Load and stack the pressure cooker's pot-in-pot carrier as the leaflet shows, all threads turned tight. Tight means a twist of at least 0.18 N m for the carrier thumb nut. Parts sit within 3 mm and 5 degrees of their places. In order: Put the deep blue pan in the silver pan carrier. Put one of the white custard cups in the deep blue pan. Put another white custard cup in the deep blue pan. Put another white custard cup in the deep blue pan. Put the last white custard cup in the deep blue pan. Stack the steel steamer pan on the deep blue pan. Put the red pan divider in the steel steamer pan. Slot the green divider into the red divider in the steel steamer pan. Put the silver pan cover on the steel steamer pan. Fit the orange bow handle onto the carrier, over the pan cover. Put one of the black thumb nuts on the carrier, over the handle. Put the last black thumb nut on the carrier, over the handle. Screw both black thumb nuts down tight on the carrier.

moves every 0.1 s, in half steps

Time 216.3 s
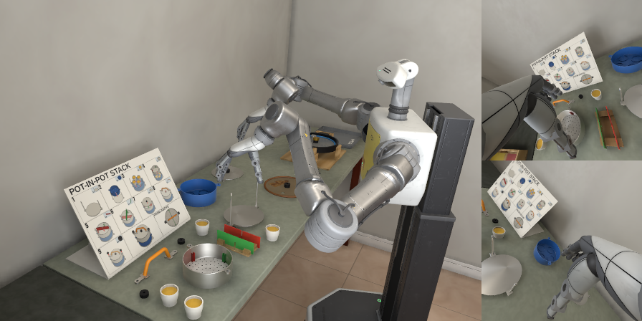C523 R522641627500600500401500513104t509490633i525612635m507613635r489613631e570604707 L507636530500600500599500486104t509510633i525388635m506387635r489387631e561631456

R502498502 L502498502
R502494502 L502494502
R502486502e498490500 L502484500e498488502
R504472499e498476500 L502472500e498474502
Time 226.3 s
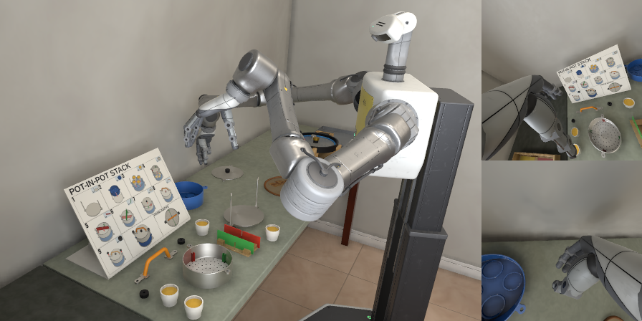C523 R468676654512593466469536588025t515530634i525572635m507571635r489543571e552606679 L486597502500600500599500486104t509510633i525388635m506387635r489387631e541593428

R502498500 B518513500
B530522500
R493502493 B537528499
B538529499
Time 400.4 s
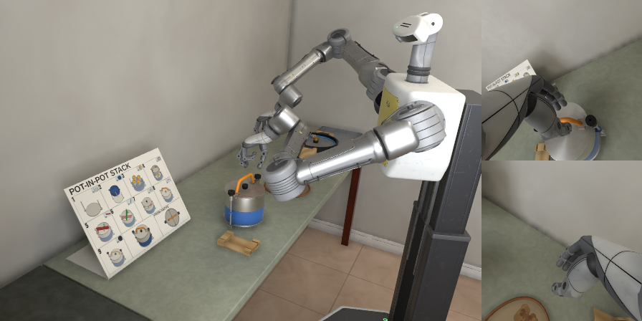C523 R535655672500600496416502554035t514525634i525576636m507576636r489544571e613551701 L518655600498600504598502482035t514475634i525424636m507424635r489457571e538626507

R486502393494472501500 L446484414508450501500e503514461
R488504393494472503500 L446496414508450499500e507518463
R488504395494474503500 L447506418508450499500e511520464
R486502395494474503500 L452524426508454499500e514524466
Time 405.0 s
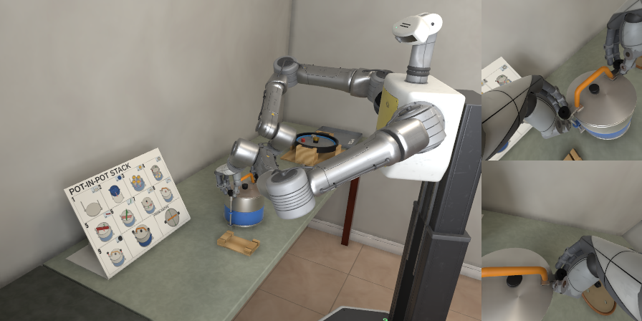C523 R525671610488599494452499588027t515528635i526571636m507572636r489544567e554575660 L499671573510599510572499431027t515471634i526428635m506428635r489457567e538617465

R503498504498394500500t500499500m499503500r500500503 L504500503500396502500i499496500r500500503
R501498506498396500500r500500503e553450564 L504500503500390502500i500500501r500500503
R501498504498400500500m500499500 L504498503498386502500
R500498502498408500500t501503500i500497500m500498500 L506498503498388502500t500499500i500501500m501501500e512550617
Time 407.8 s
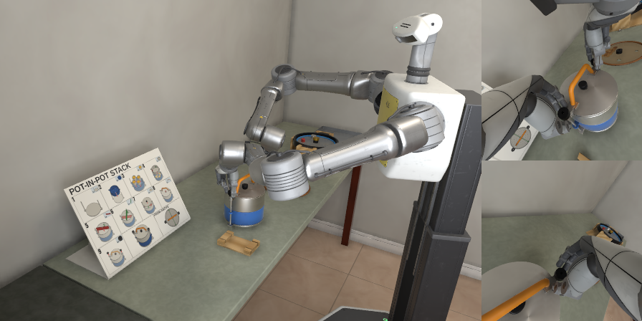C523 R525671610486599501503500600032t515527634i526575635m507575636r489544571e551583655 L499671574513599505535500406029t515472634i526426635m507426636r489457570e533604467

hold
Lr500500501
R502498500500484500500 L504498499500486500500e506520499
R503498504500440500500 L504498499498448498500e521558491
R505498507500402500500 L506498501498416500500
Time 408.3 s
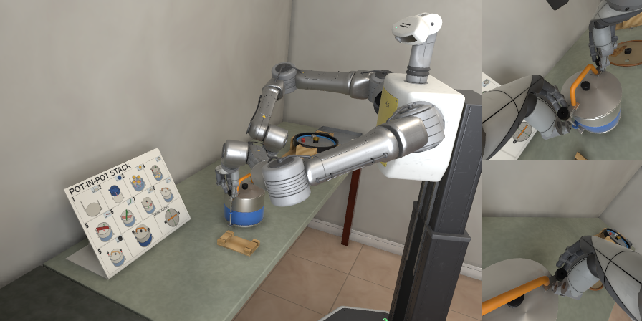C523 R525671610487599498484500599031t515527634i526574636m507574636r489544571e552581657 L500672574513599506550499413030t515472634i526426635m507426636r489457571e535609466

R507496507500390500500e531440550 L506496501500402502500
R505496505500390500500 L506496501500398502500
R501498504500394500500 L504498501500392502500
R499500504500398500500 L502500502500388502500
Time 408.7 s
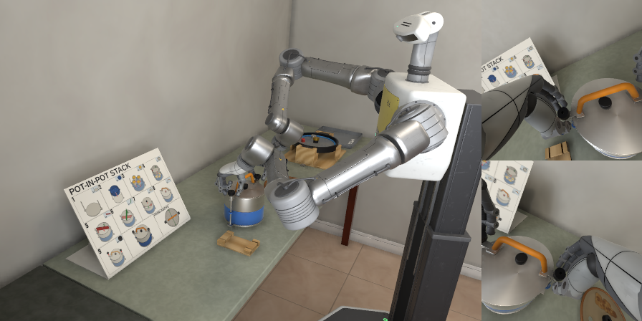C523 R525671611493599490417500556031t515527634i526574636m507574636r489544571e560569669 L500671574505599514596499471030t515472634i526426635m507426636r489457571e541627472

R498498502498400500500 L502500502498386502500e511560612
R500496502498418500500t501504500i500497500m500497500e541458535 L506500501496402501500t500498501i500501501m500503500
R502496502498456500500t501507500i500493500m500493500 L506498501496446503500t501495501i500505501m500507500
Rt502510500i500490500m500490500 Lt501492500i500508500m500510500
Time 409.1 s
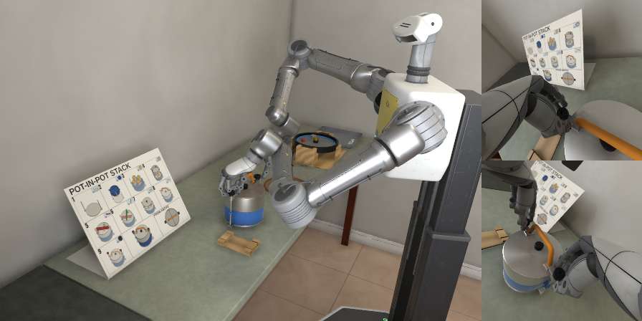C523 R525671612500599487400500503025t515530634i526571636m507571636r489544571e569560677 L500671575495599514593500536026t515471635i526427636m507428636r489457571e544637491

Rt501505500i500494500m500494500 L501498496m500500499
R501498496500516500500t500500499i500500499 L502498498500520500500t500499500i500507500
R504498497500552500500t501507497i499496498m500498498 L500498498500562500500t501494498i499503499m500505498
R505498495500584500500t502514496i499493498m500495497r500500497e457546463 L497498496500596500500t501488496i499505498m500509498r500500497e483450401
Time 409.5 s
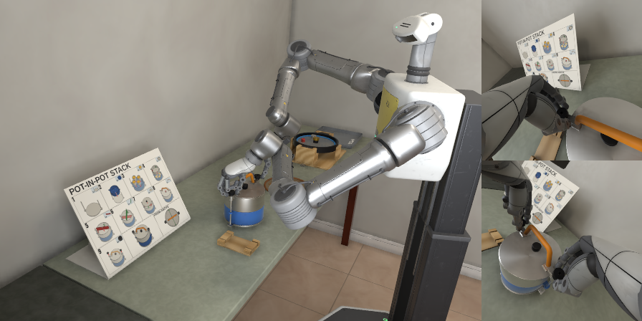C523 R525671612498599486402500519020t515531634i526569635m507566636r489544571e567563676 L500671575497599513599500517020t516467635i526434636m507430635r489457571e543635485

R505498493500598502500t502519495i498490498m499493497 L499498494500612498500t502482494i498506497m500511497
R503498494502604502500t502518495r500500497 L499496494502612498500t502482495i499506498m500509497r500500497
R501498494502608500500t502517495r500500497e446554429 L498496498502608500500t501483495r500500497e479422436
R499498494502610500500t502517495m500495498r500500497 L498496498504602499500t501484495r500500497
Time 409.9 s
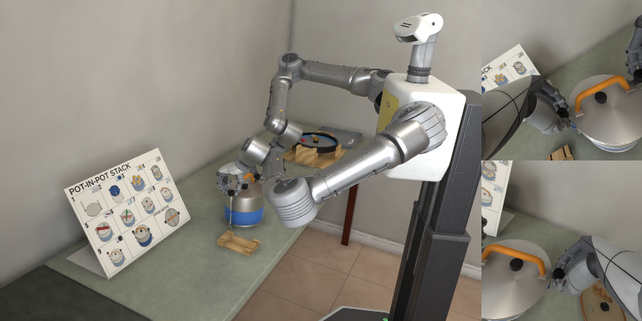C523 R526671611489599492442500581017t516533634i526568636m506565635r489544567e557574665 L500672575508599509580499440018t516467634i525434635m507431635r489457567e539620468

R499498494500612500500t501517495i499491497r500501497 L498496498504598497500t501484495r500500497
R499498496500600500500t501511497i499494498m500497499r500500499e473538449 L496496501502582498500t501489497i499504499m500506498r500500499
R500500498502558500500t500503500i500498500m500499500r500500501 L498494500502546500500t500498500i500501500m500501500r500500501
R500498498t500499500i499500500m500501500 Lt500501500i500499500m500499500r500500502
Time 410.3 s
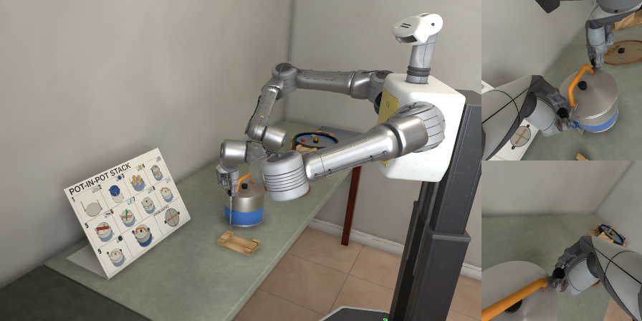C523 R525671611487599501503499600018t516532634i526568636m506565635r489544565e551582655 L500671574513599504536499407019t516467634i526434635m507431635r489457565e533604467

R502498498500502500500i500501500 L500496498
R500498498500486500500t500500499m500501500r500500501 L500498500502488500500i500499500m500499500
R500498500500446500500t500499500i500501500 L502498500500454500500t500501500i500499500m500499500
R500498502500408500500t499496500i500504500m500503500 L504498497500424500500t500503500i500496500m500496500
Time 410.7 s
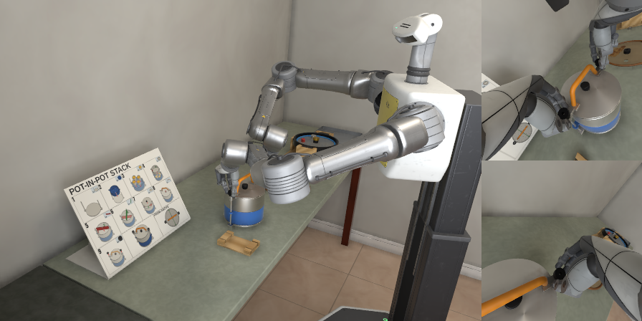C523 R525671611487599499486499599021t515531634i526570636m506568636r489544566e552579656 L499671574513599506549499413022t515469634i526432636m507430635r489457567e534607466

R503498504500394500500t499495500i500506499m500507499r500500502 L506498499500406502500t499505500i499493500m500496500r500500502
R503496504498392500500i500504499m501508499r500499503 L508500501500398502500i500495500r500500503
R503498504498394500500t500499500m501505500r500499504e546448560 L506500501500394502500t500501500r500500503
R501498504498396500500m501501501 L504500501500390500500r500500503
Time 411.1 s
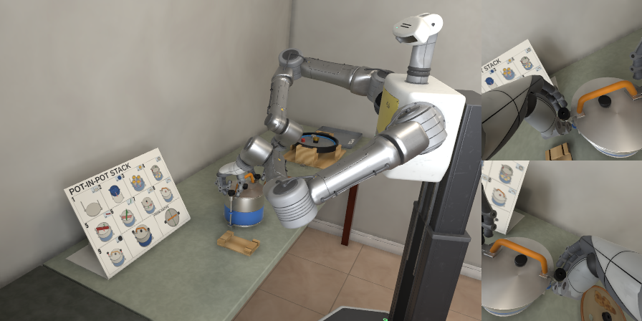C523 R525671611492599490419500559032t515526634i526575635m507575635r489543569e560568668 L500671574505599514595499468032t515474634i526426636m507426635r489457569e540625471

R501498504498402500500t500501500 L504498503498386500500
R501498504498414500500t501503500i500498500m500499500e544460541 L506498503498394502500t501496500i500503500m500503500e513550615
R500496502498448502500t501506500i500495500m500496500 L506498501496436503500t501493500i500506500m500506500
Rt501509500i500492500m500492500 Lt502491500i500509500m500509500
